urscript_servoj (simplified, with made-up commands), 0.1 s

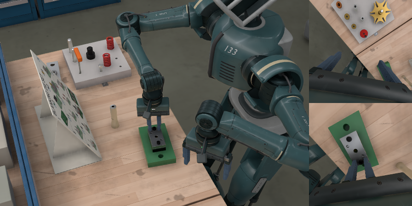R joints 84 20 -96 109 -97 84 -161, 363 -15 70, -1 1 -100, 94 -33 -2, 21. L joints 98 82 -77 121 -77 107 -98, 338 360 244, -1 -2 -100, 66 -75 1, 110. Torso joints 427. Base. Camera 769 1204 1343, -24 -70 -67, -94 34 -3
right: servoj([1.4707, 0.3456, -1.6761, 1.9090, -1.6940, 1.4610, -2.8014])
right: rq_move(207)
left: servoj([1.7173, 1.4347, -1.3397, 2.1053, -1.3374, 1.8748, -1.7121])
left: rq_move(0)
set_torso([0.427])
set_base([0.000, 0.000, 0.0000])

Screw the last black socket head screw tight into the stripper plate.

right: rq_move(255)
set_base([0.000, 0.000, 0.0001])
